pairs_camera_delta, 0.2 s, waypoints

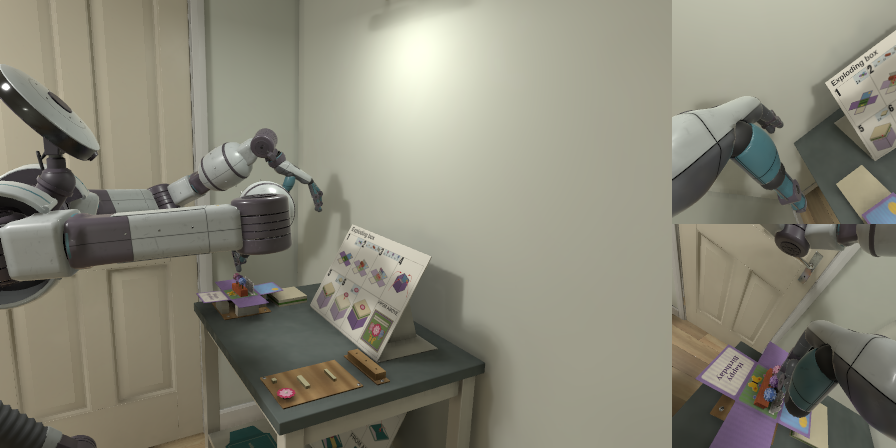R -302 136 1550, -3 97 22, -50 -21 84, 0, tips 31 54 102, 26 62 154, 9 55 93. L -128 -56 1706, -2 98 21, -93 6 -35, 119, tips 22 14 152, 30 -130 154, 6 -130 154. Base. Camera 1400, 2 -98 -21

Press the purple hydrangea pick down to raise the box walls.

R: position x=+2 y=+6 z=+2 thumb thumb_x=-1 thumb_y=+1 thumb_z=-2 index index_x=+1 index_y=-2 index_z=-1 middle middle_x=+0 middle_y=+0 middle_z=+0 | L: position x=+0 y=+0 z=+0 | base forward=+0 left=+0 turn_left=+0.0
